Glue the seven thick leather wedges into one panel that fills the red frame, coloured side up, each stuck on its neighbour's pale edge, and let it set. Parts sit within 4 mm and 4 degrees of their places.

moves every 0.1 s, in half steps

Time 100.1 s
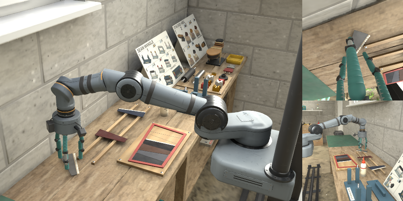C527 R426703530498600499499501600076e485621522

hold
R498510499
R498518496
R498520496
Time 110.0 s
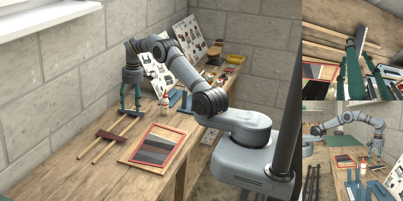C527 R481697631500600495441504581075e517611587

R482510530503500503500
R492516512
R496514502
hold
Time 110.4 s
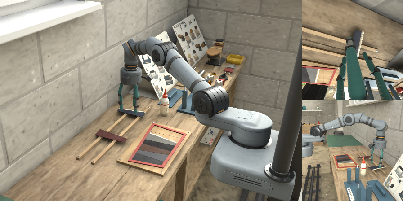C527 R480700633499600496441503581075e516615590

hold
hold
R500500500
hold
hold
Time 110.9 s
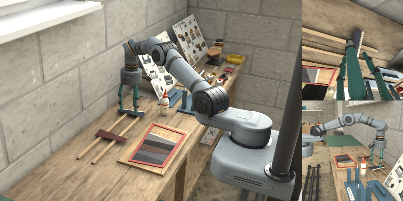C527 R480700633499600496441502581075e516615590

R500510500
R500518500
R498522499
R498518499
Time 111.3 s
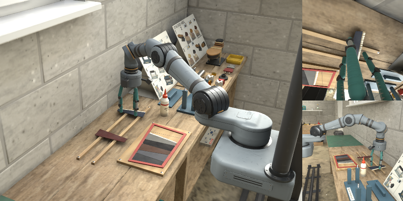C527 R479704633499600496441502581075e515617590

R500510500
R500504500
R500502500
R500502500500500500485
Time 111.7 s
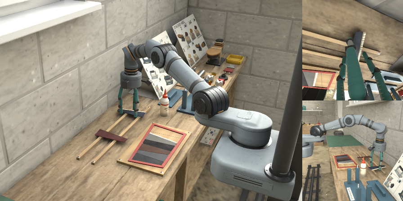C527 R479705633499600496441502581075e515617590

hold
hold
hold
hold
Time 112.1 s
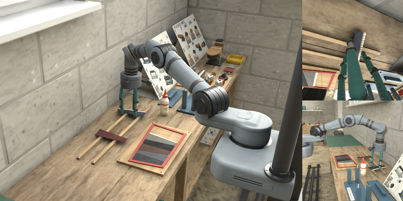C527 R480705633499600496441502581064e515617590

hold
R500500500500500500493
R500500500500500500504
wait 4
R500486500
